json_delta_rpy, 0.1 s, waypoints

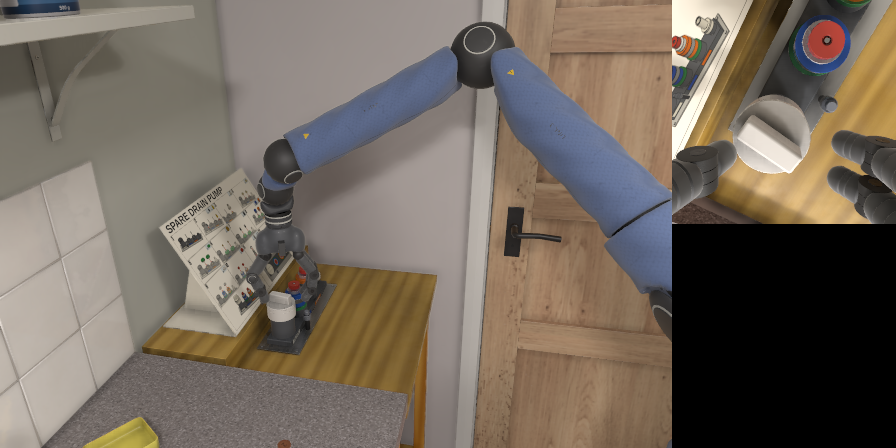R 691 -756 133, 0 1 -100, -100 -3 0, 72, tips 0 -48 175, 15 46 176, -15 46 176. Base. Camera 701 365 795, -11 -91 -40, -99 14 -4

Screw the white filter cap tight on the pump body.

{"arm": {"position": {"x": 8.2, "y": -5.0, "z": -1.1}, "rotation": {"roll": -0.4, "pitch": 0.0, "yaw": 23.5}, "grip": 0.33, "thumb": {"thumb_x": 0.0, "thumb_y": 12.0, "thumb_z": -15.0}, "index": {"index_x": 0.0, "index_y": -13.0, "index_z": -16.0}, "middle": {"middle_x": 0.0, "middle_y": -13.0, "middle_z": -16.0}}}
